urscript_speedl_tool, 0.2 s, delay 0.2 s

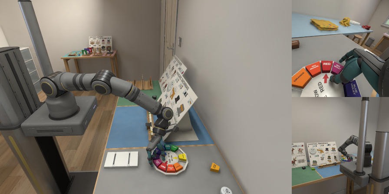R 40 580 478, 24 87 -42, -87 1 -49, 32, tips 12 8 105, 12 69 106, 5 36 57. Base. Camera 1386, -1 47 88, 100 2 0

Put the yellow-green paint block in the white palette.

speedl(in_tool([-0.077, -0.078, -0.177, 0.02, -0.08, -0.36]), a=5)
rq_move(139)
set_thumb([0.000, 0.000, 0.000])
set_index([0.000, 0.000, 0.000])
set_middle([0.000, 0.006, 0.006])
set_base([0.000, 0.000, 0.00])
